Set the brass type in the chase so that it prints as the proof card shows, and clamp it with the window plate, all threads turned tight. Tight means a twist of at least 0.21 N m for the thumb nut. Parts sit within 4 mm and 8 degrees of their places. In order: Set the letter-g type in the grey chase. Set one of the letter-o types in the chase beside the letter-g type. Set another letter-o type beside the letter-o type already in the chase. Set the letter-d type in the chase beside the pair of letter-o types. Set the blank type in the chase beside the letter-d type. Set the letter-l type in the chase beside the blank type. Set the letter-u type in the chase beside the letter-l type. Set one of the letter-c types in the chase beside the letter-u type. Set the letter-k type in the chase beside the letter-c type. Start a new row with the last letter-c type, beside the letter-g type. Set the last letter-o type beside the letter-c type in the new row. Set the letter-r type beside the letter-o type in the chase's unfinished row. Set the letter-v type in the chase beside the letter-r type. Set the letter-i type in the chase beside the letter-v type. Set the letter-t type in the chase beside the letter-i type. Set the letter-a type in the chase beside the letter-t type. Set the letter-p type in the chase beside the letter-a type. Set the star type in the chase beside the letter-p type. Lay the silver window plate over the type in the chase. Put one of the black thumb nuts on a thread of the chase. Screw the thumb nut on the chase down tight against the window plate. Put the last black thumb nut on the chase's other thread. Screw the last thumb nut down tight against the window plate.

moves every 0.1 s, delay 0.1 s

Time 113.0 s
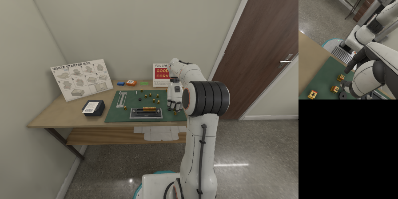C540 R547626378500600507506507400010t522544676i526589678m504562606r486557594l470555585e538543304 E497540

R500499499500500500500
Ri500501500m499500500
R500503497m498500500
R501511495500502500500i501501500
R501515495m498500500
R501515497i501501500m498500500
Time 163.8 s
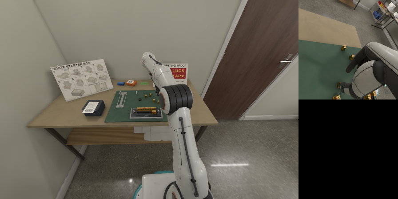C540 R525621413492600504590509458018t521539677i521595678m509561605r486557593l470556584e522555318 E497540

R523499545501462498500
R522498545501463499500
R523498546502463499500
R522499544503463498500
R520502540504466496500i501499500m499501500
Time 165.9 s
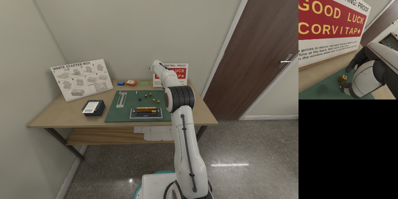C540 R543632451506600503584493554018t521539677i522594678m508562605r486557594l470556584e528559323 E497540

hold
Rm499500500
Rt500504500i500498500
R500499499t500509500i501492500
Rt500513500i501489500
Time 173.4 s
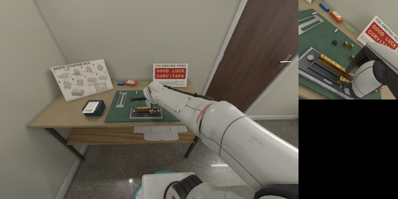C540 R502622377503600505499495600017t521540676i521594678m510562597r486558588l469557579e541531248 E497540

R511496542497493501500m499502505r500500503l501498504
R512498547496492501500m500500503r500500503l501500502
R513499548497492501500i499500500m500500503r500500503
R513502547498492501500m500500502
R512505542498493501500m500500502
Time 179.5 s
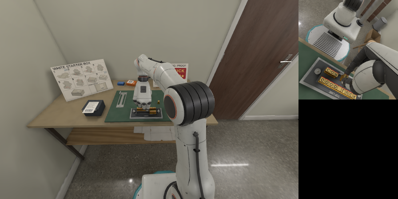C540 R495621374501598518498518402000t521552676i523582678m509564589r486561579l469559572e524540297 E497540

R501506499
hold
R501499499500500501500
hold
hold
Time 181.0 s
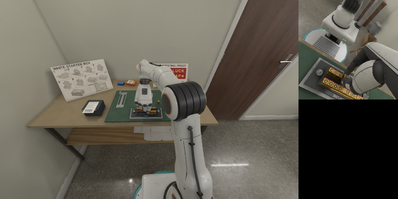C540 R496627373501600509498509400000t521552676i523582678m509564589r486561579l469559572e523543303 E497540

R500501501495501498500
R500502503492501495500
R501502504492500494500
R502502504494500495500
R502501502496500498500
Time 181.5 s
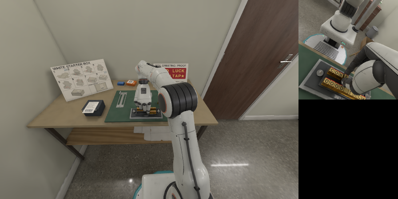C540 R497628374507600499498499400000t521552676i523582678m509564589r486561579l469559572e520550311 E497540

R502502500498500501500
R502501500499500502500
R502501500500500501500
hold
hold
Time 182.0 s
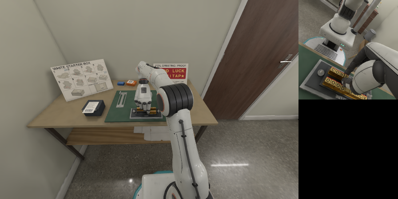C540 R497629375506600496498496400000t521553676i522582678m509564589r486561579l469559572e520550312 E497540

R501499499t501509497i502489496
Rt500503499i500496499
R501499498t500499500i500501500
R501498498i500501500
R501496498t500498500i500501500
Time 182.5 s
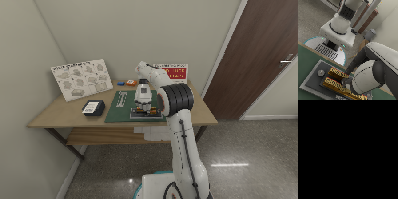C540 R497629374506600496498496400001t520552676i522584678m509564589r486561579l469559572e520550312 E497540

R501494498t501500500i500499500
R501490498502500500500t500497500i499502500
R501486498505499500500t501490500i499508499m500497504r500498505l501498505
R501486500507496500500t500488501i499509500m500499505l500498504
R500488503507492501500t500492500i499507500m499499510r500497510l501497508
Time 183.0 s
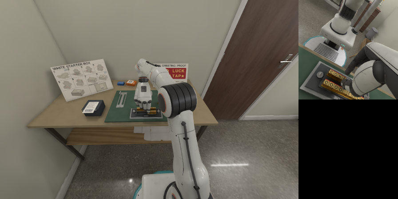C540 R497624375506600503501503400013t521542676i522591678m510562592r486559583l469557575e521547308 E497540

R499492511506482501500t500497500m499500506r500499506l501499504
R499494519504472501500i500501500m500497507r500500505
R498497524501466501500m500498505r500500503l500500502
R498499527500463500500m500499505r500499504
R498500528500462499500r500500503l500500502
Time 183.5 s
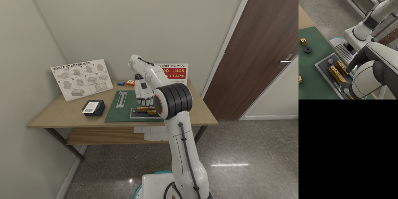C540 R496621386499600509551509414017t521539676i522595678m509560602r486558592l469556581e516550310 E497540

R498499528500462499500m500501502r500499502l501500502
R498498529500462500500m500502502l501500502
R498499529500462500500l501500502
R499499529500462499500
R498499528501462499500
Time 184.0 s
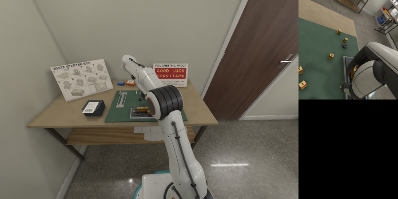C540 R494622400494600504592507462017t521539676i522595678m509561605r486557594l470556584e512552311 E497540

R497498529501462500500
R497497529501462500500
R498498528501462500500l500499501
R498500528502462499500
R497502526504465498500
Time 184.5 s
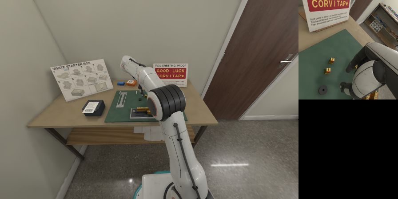C540 R493622417495600496592506539018t521539676i522595678m509562605r486557594l470555585e513549308 E497540

R496504523505468496500
R497508515507478494500
R498511506508488493500
R498508501506495496500
hold
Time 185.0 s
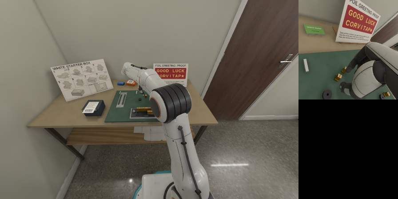C540 R491626424505600503572494569018t521539676i522595678m509562605r486557594l470555585e514546304 E497540

hold
hold
R501504502501501500500
R500509505
R499512505500501500500
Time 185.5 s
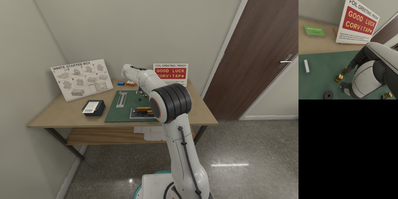C540 R491628426505600505572493569018t521539676i522595678m509562605r486557594l470555585e514547305 E497540

R500511503
R501511501
R501510499t501501501i500497500
Rt500507500i500491500
R500500499t500511500i501488500
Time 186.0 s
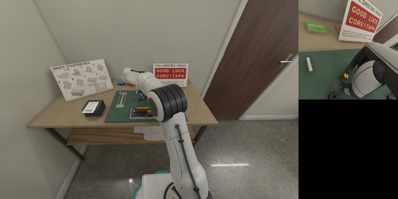C540 R491634427505600505573493568014t521541677i522592678m509562605r486557594l470555585e513548306 E497540

Rt500512500i501488500
Rt501504499i501496498l500501499
Rt501508498i501491497m500500496r500501496l501501497
Rt501513495i502487495r500500496l501501496
Rt501514496i502487496m500500495r500500496l501501496
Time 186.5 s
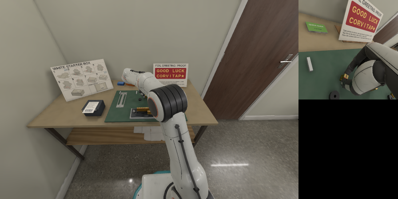C540 R491634427505600505573493568000t521550676i523581677m509562602r486557591l470556582e513548306 E497540

Rm500500495r500500496l501501496
R501497499r500500496
R501494499m500500496r500501496l500501497
R501484499m500500496r500501496l500501497
R501475498
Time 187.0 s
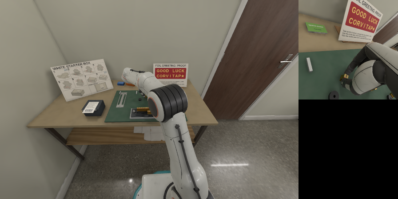C540 R491631426505600505573493568000t521551676i523581677m509562596r486558585l470558577e513548306 E497540

R501469492501498500500m500500496r499501496l500501497
R501471484501494499500m500500496l500501497
R502478471501488499500
R502487459501483499500m500501497r500502498
R501493451502480499500
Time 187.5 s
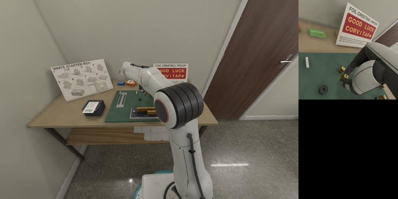C540 R491619418506600507563491577000t521551676i523581677m510563591r486558581l469559573e517541296 E497540

R501497448502479499500
R502500447502478499500
R502500447502478499500
R502500446502478500500
R503501447502479500500
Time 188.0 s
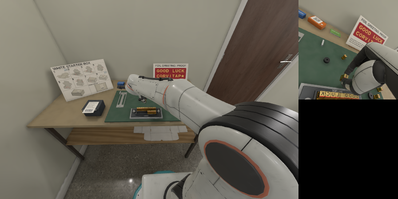C540 R491618387504599516522484596000t521551676i523581677m510564589r486560580l469559573e537530258 E497540

R503504458502483500500
R502507471501488500500
R500511485499494501500
R500514495498498501500
R500511500
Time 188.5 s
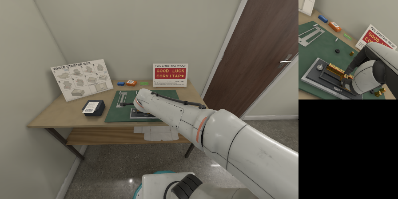C540 R491623374500598519503481598000t521551676i523581677m510564589r486560580l469559573e546532244 E497540

R501505501
hold
hold
R504502501498499501500
R507505502496499502500
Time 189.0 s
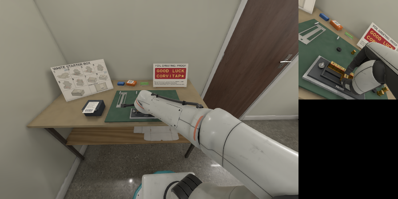C540 R492625374500599517503483599000t521551676i523581677m510564589r486560580l469559573e545532245 E497540

R506504502
R503502500
R501502499
R501502499
R501501498
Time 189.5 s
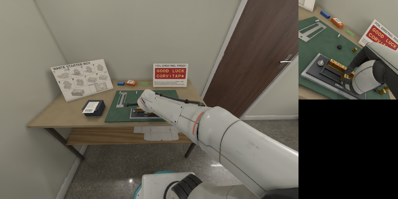C540 R493627374498599514503486599000t521551676i523581677m510564589r486560580l469559573e544532245 E497540

R500499497
R500500497499500500500
R501501499
R501502502496500497500
R500502504492500495500
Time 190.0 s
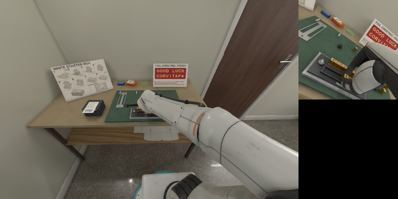C540 R493627374500599512503488599000t521551676i523581677m510564589r486560580l469559573e543531247 E497540

R500502504492500495500
R502501503494500496500
R502500502496500499500
R502501501498500501500
hold
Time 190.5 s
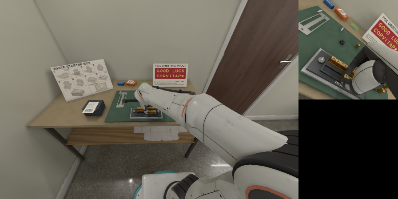C540 R494629374505600501502499600000t521551676i523581677m510564589r486560580l469559573e540531252 E497540

R502499500500500501500
hold
hold
R501500500t501510497i501492498r499501499
Rt500503499i500497499r500501500
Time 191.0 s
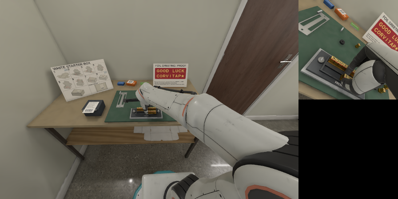C540 R494629375504600501502499600000t521551676i523581677m510564589r486560580l469559573e540531252 E497540

R501499499t500499500i500501500r500499500
Rt500499500i500501500r500499500
Rt500499500i500502500
Rt500499500
hold
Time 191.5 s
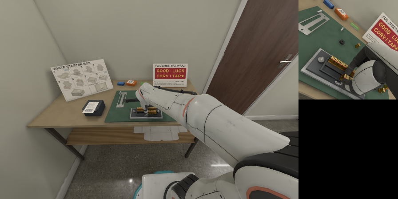C540 R494629374504600501502499600003t521548676i523582677m510564589r486559580l469559573e540531252 E497540

Ri499502500
hold
hold
R501499499
R501497499i500503501
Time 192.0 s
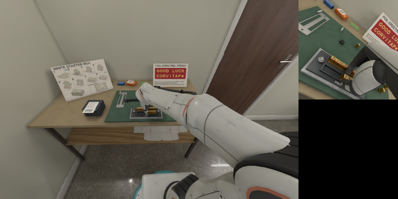C540 R494628374504600501502499600004t521548676i522583677m510564589r486559580l469559573e540531252 E497540

R500494499t500498500i499505500
R500488500t500492500i499512500m500500503r501498503l500498505
R501484502500502500500t500491500m499498510r501498509l500498504
R503486512500507500500i499507500m499499507l501496505
R504491525501512500500i500500501m500497507r499499505l501499506
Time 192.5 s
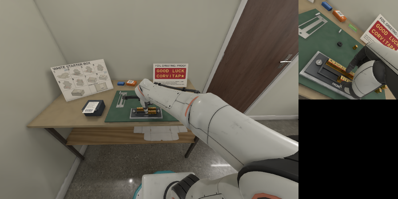C540 R494622377504600501507498600018t521540676i521596677m509562597r487557587l469556577e540531253 E497540

R506495539501519501500m500498505r499500503l501499505
R508497548501524501500m500498505r499500503l500501504
R508499553502526500500m500500503r500500503l500500503
R507499554503527499500m500501502r500500503
R507499554503527499500m500501502
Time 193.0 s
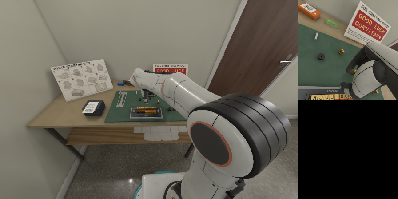C540 R498621402503600502549497587017t521539676i522595678m509560602r486557592l469556584e528533278 E497540

R508500553503526499500m500501502
R508502551503525499500m500501502r500500501
R507504546503523499500m499502502
R505508535503518499500
R503512521502511499500
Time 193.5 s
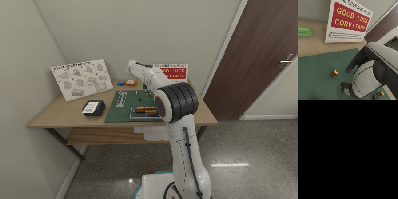C540 R501623426504600503580495560018t521539676i522594678m509561605r486557594l469556584e518544302 E497540

R502509509501505499500
R501503503
hold
hold
R500504502501499500500
R500508505l501500500
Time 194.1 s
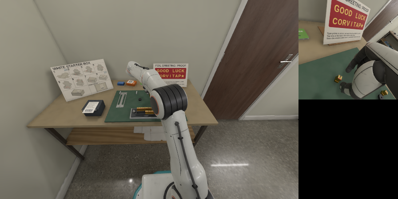C540 R502626430506600504583493555018t521539676i522594678m509562605r486557594l469556584e514550310 E497540

R500512504500499500500
R501512502
R501511501
R501509500t500502500i500496499
R501505499t500507501i501491500
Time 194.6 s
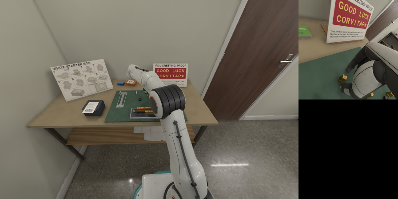C540 R501633432506600504583493556018t521539676i522594678m509562605r486557594l470556584e514552312 E497540

Rt500511500i501488500m499500500
Rt500511500i501489500
Rt500505500i501494500
Rt501500500
Rt501504498i501494498m500500499r500500499
